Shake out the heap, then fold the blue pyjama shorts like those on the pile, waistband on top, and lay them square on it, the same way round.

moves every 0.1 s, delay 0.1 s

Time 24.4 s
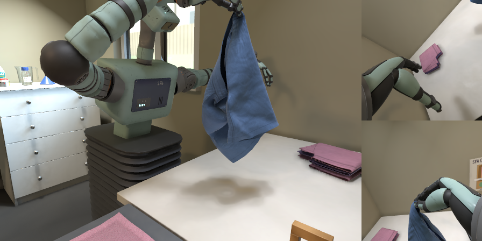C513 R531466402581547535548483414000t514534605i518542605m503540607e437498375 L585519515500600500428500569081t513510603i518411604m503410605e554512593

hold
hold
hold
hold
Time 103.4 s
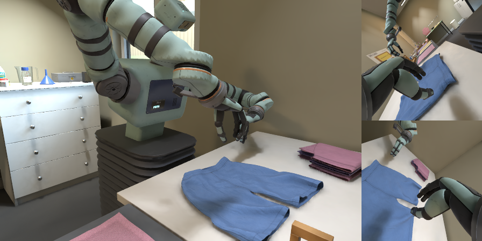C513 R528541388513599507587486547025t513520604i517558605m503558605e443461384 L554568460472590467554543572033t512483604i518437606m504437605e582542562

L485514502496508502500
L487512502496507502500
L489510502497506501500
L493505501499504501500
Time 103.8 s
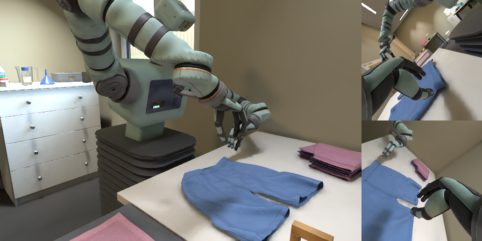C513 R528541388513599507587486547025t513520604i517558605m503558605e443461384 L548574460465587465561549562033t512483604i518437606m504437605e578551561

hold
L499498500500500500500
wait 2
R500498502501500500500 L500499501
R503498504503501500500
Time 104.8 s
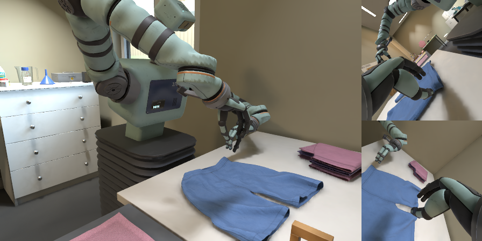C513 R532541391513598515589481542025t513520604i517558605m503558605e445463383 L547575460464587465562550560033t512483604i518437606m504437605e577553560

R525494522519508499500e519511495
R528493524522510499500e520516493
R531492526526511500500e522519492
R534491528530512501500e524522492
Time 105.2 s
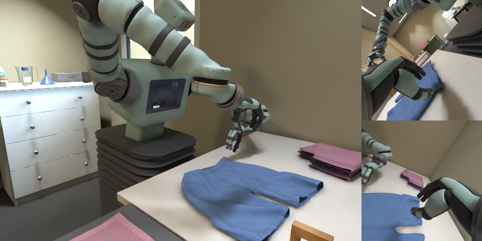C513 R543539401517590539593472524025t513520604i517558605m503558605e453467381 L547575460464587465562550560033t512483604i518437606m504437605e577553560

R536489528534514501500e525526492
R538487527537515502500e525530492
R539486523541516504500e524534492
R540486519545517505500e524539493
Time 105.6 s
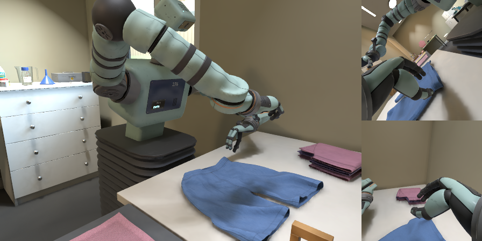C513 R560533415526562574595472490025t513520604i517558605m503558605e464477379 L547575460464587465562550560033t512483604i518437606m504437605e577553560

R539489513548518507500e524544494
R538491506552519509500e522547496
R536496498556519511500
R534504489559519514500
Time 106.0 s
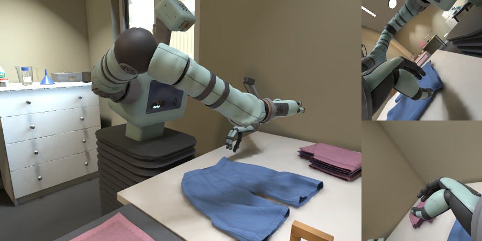C513 R579527421545504589589505455025t513520604i517558605m503558605e474494376 L547575460464587465562550560033t512483604i518437606m504437605e577553560

R530513482561519515500e515554504
R525524478563519517500e511558506
R519536476566519518500e507558510
R513546477568518519500e504557513
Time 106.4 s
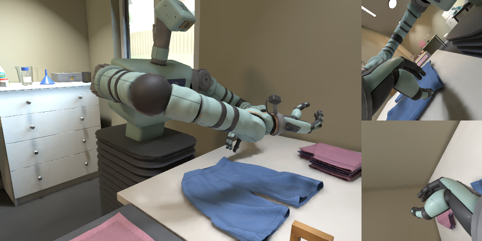C513 R594531413572450548568565466025t513520604i517558605m503558605e481517378 L547575461464587465562550560033t512483604i518437606m504437605e577553560

R507554480568517519500e501554515
R502557484567517518500e500547517
R500550489564518517500e502531515
R500537494558518517500e508510511
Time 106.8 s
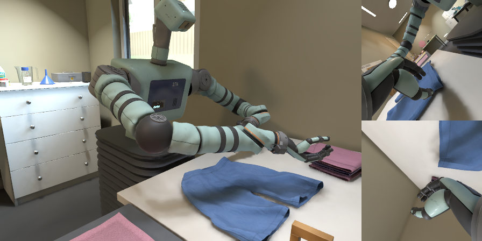C513 R599555401589463474544582535025t513520604i517558605m503558605e481540384 L547575461464587465562550560033t512483604i518437606m504437605e577553560

R501522498551518517500e514490507
R501510501545519517500e518477505
R499504504541519517500e518472504
R498500508538519517500e517472504
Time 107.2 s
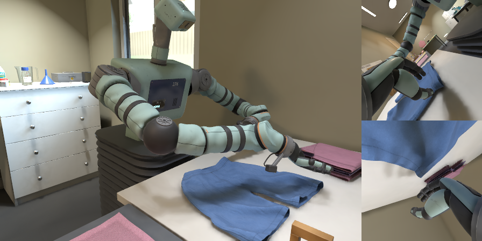C513 R599569399578522441545546577025t513520604i517558605m503558605e486539387 L547575460464587465562550560033t512483604i518437606m504437605e577553560

R496496511535518516500e516473505
R494493513532517515500e513476505
R494490515529517514500e512477506 L498498500
R494488516527515513500e511480507
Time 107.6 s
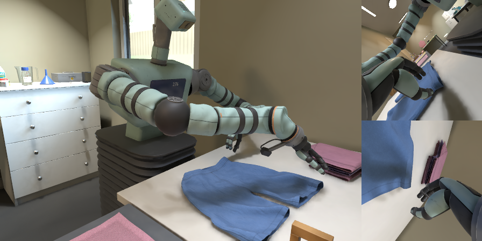C513 R597570403551569448560515578025t513520604i517558605m503558605e492527389 L547575460464587465562550560033t512483604i518437606m504437605e577553560

R494487516524513511500e508483506
R494486515520512510500e507486506
R494487514517510509500e506489506
R496488512514508507500e505491505
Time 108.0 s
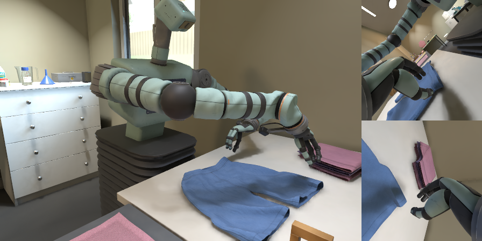C513 R595566411527591469575500566025t513520604i517558605m503558605e496519391 L547575461464587465562550560033t512483604i518437606m504437605e577553560

R496489510511507505500e505493504
R497492507508505504500e503496504
R498494504505502502500e503498504
R498497502502501501500
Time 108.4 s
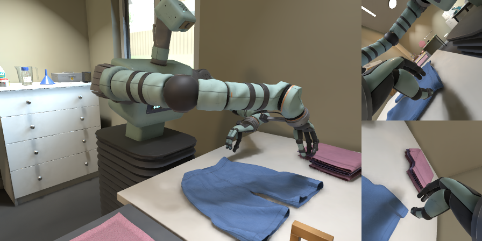C513 R593562416516597484582496557025t513520604i517558605m503558605e497514392 L547575460464587465562550560033t512483604i518437606m504437605e577553560

hold
R498498500
hold
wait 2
R499503501t500495500i500505500m500505500 L498500499
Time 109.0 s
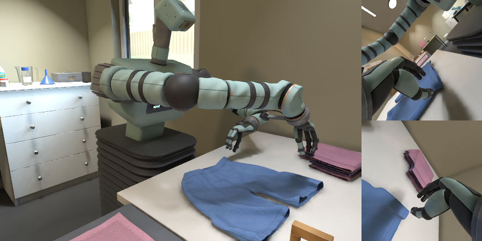C513 R593562416515598485582496556025t513520604i517558605m503558605e497514392 L547575460464587465562550560033t512483604i518437606m504437605e577553560

R501508502t500491500i500510500m500510500 L496501498
R502511502 L496502498
R503512502t500494500 L496503497
R502514503 L495503497
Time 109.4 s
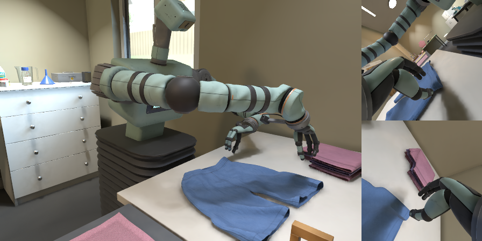C513 R594565417515598486582496556039t513514604i517566605m503566605e498516394 L546576460464587465562550560033t512483604i518437606m504437605e577554560

R501516502 L494504497
R501517502 L494505497
R500517501 L495504498
R500516500 L496504498
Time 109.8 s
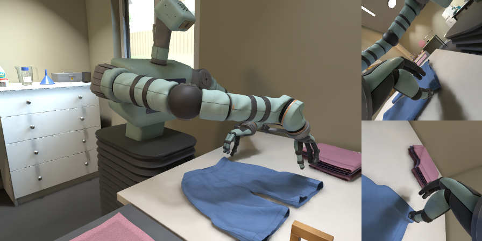C513 R596573418515598486582496556044t513511604i517568605m503568605e500521396 L545579458464587465562550560033t512483604i518437606m504437605e576556558

R499516500500499499500 L496505498
R498515500 L496505498
R498514500500500500500 L496504498
R499512500 L497503498
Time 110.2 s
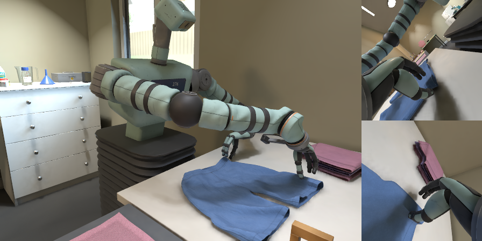C513 R596581418515598486582495557044t513511604i517568605m503568605e500526398 L543582457464587465562550560033t512483604i518437606m504437605e575558557

R498509500 L498503499
R498504500 L498501500
R498500500 L498499500
hold
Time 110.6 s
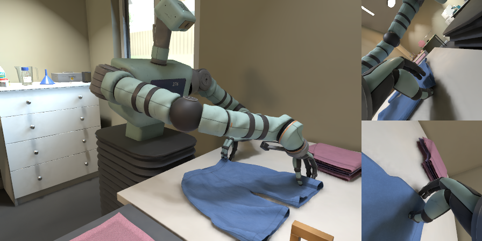C513 R596586418515598486582496557044t513511604i517568605m503568605e500529400 L543584457464587465562550560033t512483604i518437606m504437605e574559557

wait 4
R498497500 L499499499
hold
hold
L498498500
hold
Rt500506500i500495500m500495500 Lt501494500i500507500m500505500
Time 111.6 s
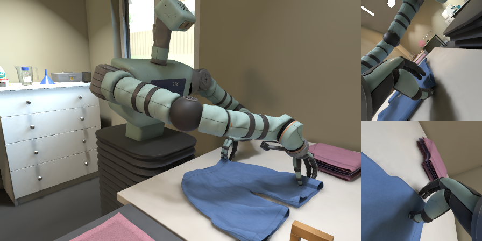C513 R596586418515598486582496557044t513511604i517568605m503568605e500529400 L542584457464587465562550560033t512483604i518437606m504437605e574559556

R498499500 L498499499
R497500500 L497500499i500507500m500506500
Rt500504500i500496500m500496500 L497500499t500495500i500507500m500506500
Rt500504500i500496500m500496500 L497500499t500496500i500507500m500506500
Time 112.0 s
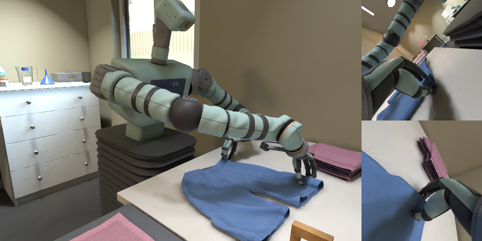C513 R596586417515598486582496557034t512516604i517563605m503563605e500529400 L542584456464587465562550560022t513478604i518444606m504443606e574560556

R498499500i500496500m500496500 L498500499500499499500t500496500i500507500m500506500
Rt500504500i500496500m500496500 L498500499t500496500i500508499m500506500
R497499500t501504500i500496500m500496500 L497500499t500496500i500508500m500506500
Ri500496500m500496500 L497500498t500495500i500507500m500506500
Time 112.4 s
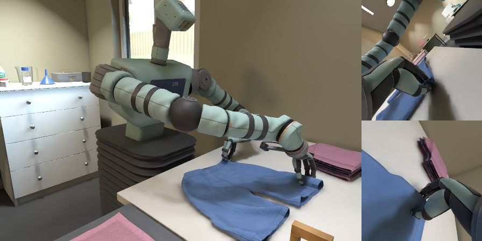C513 R596586417515598486582496557027t512519604i517558605m503558605e500529399 L541585456465587465562550561010t513473605i518453606m504450606e574560556

Rt501504500i500496500m500496500 L497500498t500495500i500506499m500506500
R498499500t501504500i500496500m500496500 L497500499t500495500i500507498m500506500
R497499500t501505500i500496500m500496500 L497500499t500494499m500506499
Ri500496500m500496500 Lt500498499i500503499m500507499
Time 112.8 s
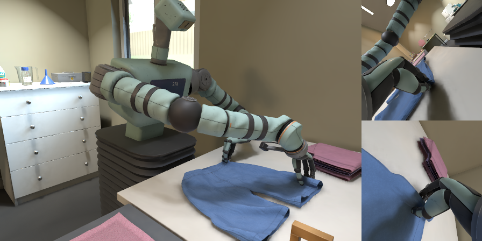C513 R595586417515598486582496557019t512522604i517554605m503554605e500529399 L541585455465587465562550561002t513471605i518458606m503456606e574561555

R498499500t500505500i500496500m500495500 Lt501486495i498510496m500505497
R498499499t500505500i500495500m500495500 Lt502476490i497516492m501507495
R497500499t500505500i500495500m500495500 L499500500t504467484i497522488m501509493
Rt501505500i500495500m500495500
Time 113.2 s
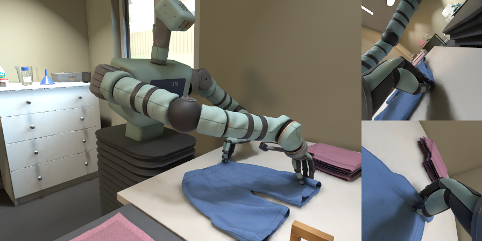C513 R595586417515598486582496557009t512527605i517549605m503548605e499529399 L540585455465587465562550561000t512471605i518458605m504459605e574561555

Rt501506500i500495500m500495500
Rt501506500i500495500m500495500
Rt501507500i500494499m500495500
Rt501503499i500493498m500494499
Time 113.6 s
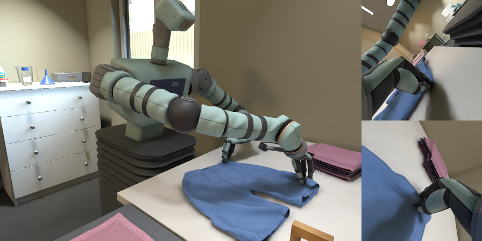C513 R595586417515598486582496557002t512529605i517545606m503543606e499529398 L540585455465587465562550561000t512469605i518458606m504459605e574561555

R499500500t501511497i500493498m500497499
Rt503523491i499486494m501493496
Rt504533485i497480490m501490494
Rt505535483i498479489m501489494
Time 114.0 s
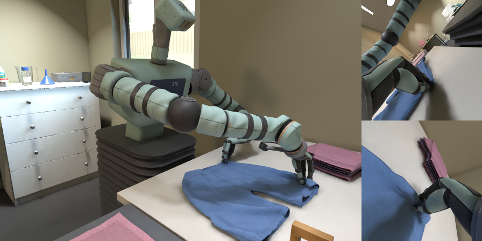C513 R595586417515598486582496557000t511529606i515542605m503541606e499529398 L540585455465587465562550561000t512469605i518458606m504459605e574561555

hold
Rm498489493
hold
R498497500 L499497499
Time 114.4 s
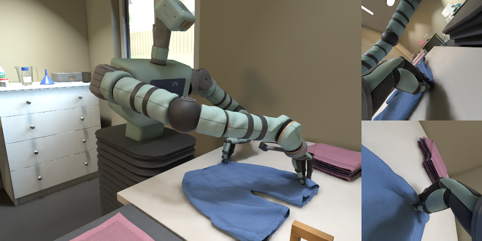C513 R595586417515598486582496557000t512530606i518542605m505542606e499529398 L540585455465587465562550561000t512469605i518458606m504459605e574561555

R497493499501500500500 L498494499501500498500
R496488497501500499500 L497491499502500497500
R494485497502499499500 L496489498503500498500
R494484497502499499500e496493492 L495489497503500498500
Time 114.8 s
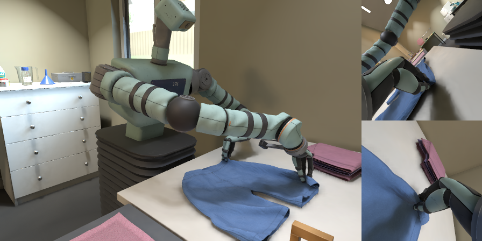C513 R594583416516598487582495557000t511530605i518541605m504542606e498528396 L540583455467588467563547562000t512469605i518458606m504459605e576559554

R494484496502499499500e496492492 L495489497502500497500
R493484495502499499500 L495489497502500497500
R493483495502499499500 L495489496503500497500
R492483495502499499500 L494488496503500497500
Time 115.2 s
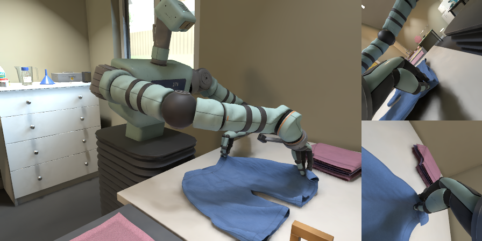C513 R592576414517598490581492558000t511531605i518541605m504542606e496525392 L539579453471591470565542564000t512469605i518458606m504459605e579556551

R491482494502499498500 L493488495504500497500
R490482492502499498500 L493488494504500496500
R488482490502499499500 L492488494503500496500
R487482489502499499500 L491487493503500496500
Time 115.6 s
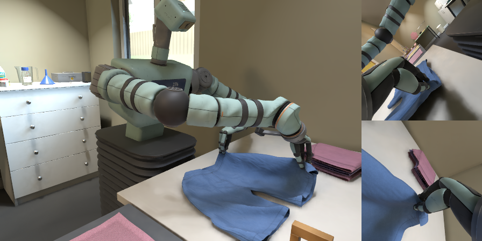C513 R589569411520598493580488559000t511531605i518541605m504542606e491522387 L536574451476594476567534566000t512469605i518458606m504459605e584552545

R486482489503499499500 L490487492504500496500
R485483488503499499500 L489488491504500496500
R485483487502499499500 L488488491504501496500
R484484486502498499500 L488488491504501496500
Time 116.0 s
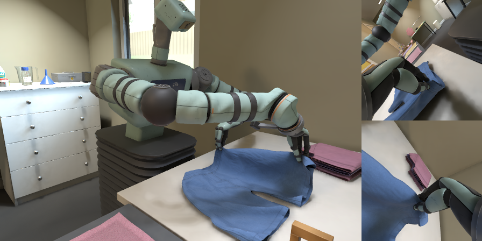C513 R583562406522598497579485560000t511531605i518541605m504542606e485520381 L532570447482597481569526568000t512469605i518458605m504459605e587548536

R482485485503498498500 L487489489504500496500
R481487484503499498500 L486490489504500496500
R480488483503499499500 L486491489504500495500
R480490483503499499500e482499491 L486492488504500495500
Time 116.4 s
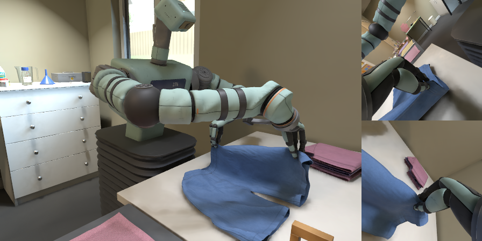C513 R575556399524597501577480561000t511531605i518541605m504542606e477520376 L527566443488599488570517569000t511469605i518458605m504459605e590544523

R480491483503499499500 L485493487504500496500
R479492482503498499500 L485494487505500496500
R479494481503498499500 L485495488505500495500
R479496481503499499500 L485496488504500495500
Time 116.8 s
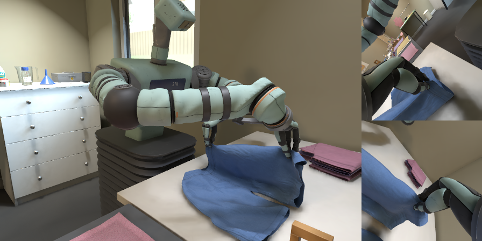C513 R567553391526596506575476561000t511531605i518541605m504542606e468520371 L521563437495600495571507570000t511469605i518458605m504459605e589539508

R479499482503499498500 L485498487504500495500
R478501482503499498500 L485499487504500495500
R479502482503499499500 L485500488504500496500
R480503482503499499500 L486501489504500496500
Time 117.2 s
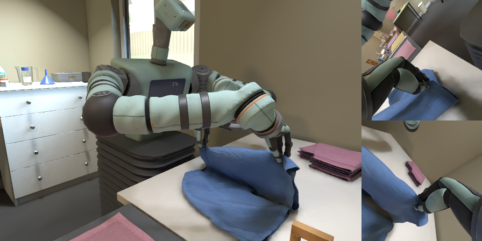C513 R557553382528595511574471561000t511531605i518541605m504542606e458523368 L515563431503600502572497570000t511469605i518458605m504459605e586533494

R481504483503499499500 L486501489504499496500e487495475
R481506484503499499500 L487502489504499495500e486496477
R482508485502499499500 L488504490504500495500
R483510485502499499500 L488505491504500496500
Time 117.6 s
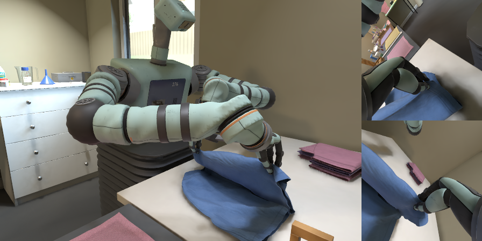C513 R549556374530594516572467561000t511531605i518541605m504542606e451526367 L509565426510599509570487570000t511469605i518458605m504459605e580530483

R484512487503499499500 L488506491503500496500
R486512488503499499500 L489507492503500496500
R487512489502499499500 L490507493504500496500
R488512490502499499500 L491507493503500496500
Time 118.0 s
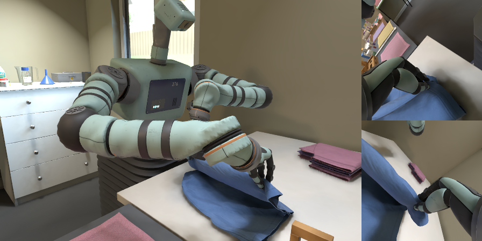C513 R542562368532593520570463560000t511531605i518541605m504542606e446530368 L505568422516598515569478569000t511469605i518458605m504459605e574528474

R489514491502499499500e500517504 L492508494503500496500
R490514492502499499500e501521506 L493508495503500497500
R491514493502499499500e503519506 L494508496503500497500
R492513494502499499500e504517506 L495508496503500497500
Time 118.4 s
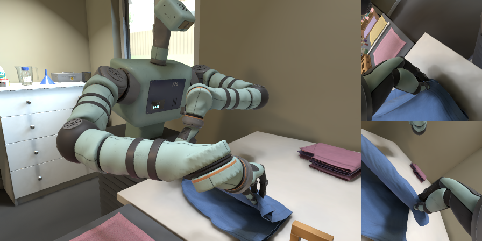C513 R537569363533591524569459560000t511531605i518541605m504542606e444537369 L501573419521596521568470567000t511469605i518458605m504459605e568527468

R493513495502500499500e505515506 L495508497503500497500
R495513496502500499500e506513506 L496507498503500497500
R495512497502499499500e507512506 L496507498502500497500
R495512498e507512506 L497507498502500497500
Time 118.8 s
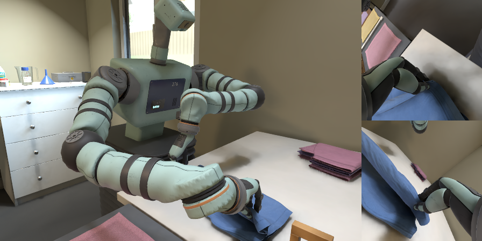C513 R535575361534590528567456559000t511531605i518541605m504542606e444544372 L500577417526593526566464566000t511469604i518458605m504459605e563527465

R496511498501500500500e507509505 L497507499502500497500
R497510498501500499500e507506504 L497506499502500498500
R497510499501499499500e508507504 L497506500502500498500
R498507500 L499504500501500498500
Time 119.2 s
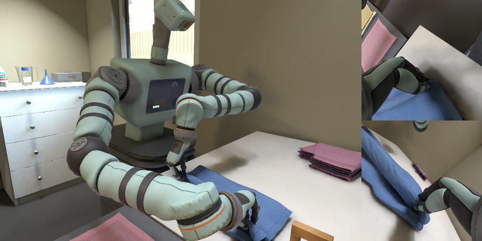C513 R533581359535589530566454559000t511531605i518541605m504542606e446548374 L498580416529591529565459564000t511469604i518458605m504459605e559528462

R499502501500500500500 L500501501
hold
R500498501 L500499502500500500500
hold
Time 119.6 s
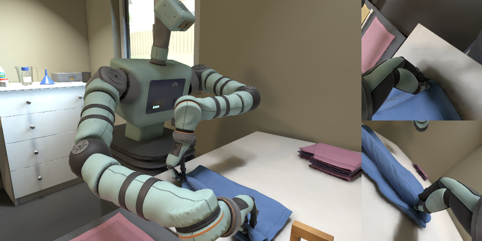C513 R533583359535588531566453559000t511531605i518542605m504542606e447550374 L498581416531591529564458564000t511469604i518458605m504459605e558528462

L500498501
hold
R500498502
R501498502 L500498502
R501498502
hold
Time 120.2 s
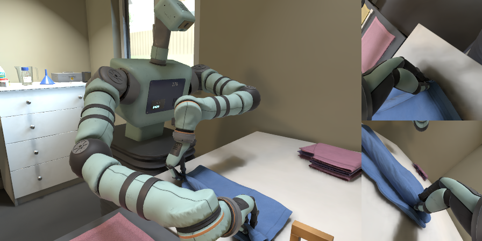C513 R533583359535588531566453559000t511531605i518542605m504542606e447549374 L498581416531591529564458564000t511469604i518458605m504459605e558528462

R500499502
hold
R500498501501500500500 Lt505470485i497521488m500509495
R499498501501502499500t504524489i498488494m500495496 L500499501502500499500t504479490i498513493m500503497
R498498501501503498500t502505497i499503499m499507499 L499499501503500497500t502496497i500497499m499492499
